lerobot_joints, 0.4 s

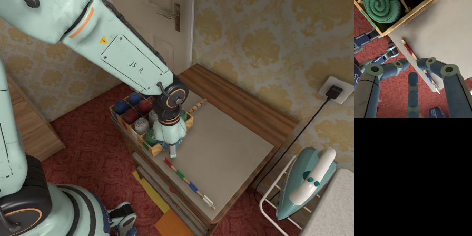R joints -1 7 131 0 33 54, 331 6 138, 0 1 -100, 59 -81 0, 18, tips 0 -17 147, 15 8 147, -14 8 146. Torso joints 262. Base. Camera 169 -284 684, 35 54 -77, 83 -56 -1
{"j1.pos": -0.7, "j2.pos": 7.1, "j3.pos": 130.9, "j4.pos": 0.5, "j5.pos": 33.5, "j6.pos": 53.9, "grip.pos": 13, "thumb_x.pos": 0.0, "thumb_y.pos": -17.4, "thumb_z.pos": 146.7, "index_x.pos": 14.8, "index_y.pos": 8.4, "index_z.pos": 146.7, "middle_x.pos": -14.2, "middle_y.pos": 8.2, "middle_z.pos": 146.1, "t1.pos": 262.4, "forward.pos": 0.0, "left.pos": 0.0, "turn_left.pos": 0.0}

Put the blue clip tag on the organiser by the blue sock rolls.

{"j1.pos": 4.2, "j2.pos": 7.6, "j3.pos": 130.0, "j4.pos": 1.1, "j5.pos": 33.9, "j6.pos": 31.6, "grip.pos": 13, "thumb_x.pos": 0.0, "thumb_y.pos": -17.1, "thumb_z.pos": 145.9, "index_x.pos": 15.2, "index_y.pos": 8.5, "index_z.pos": 146.0, "middle_x.pos": -14.5, "middle_y.pos": 8.4, "middle_z.pos": 146.2, "t1.pos": 262.4, "forward.pos": 0.0, "left.pos": 0.0, "turn_left.pos": 0.0}
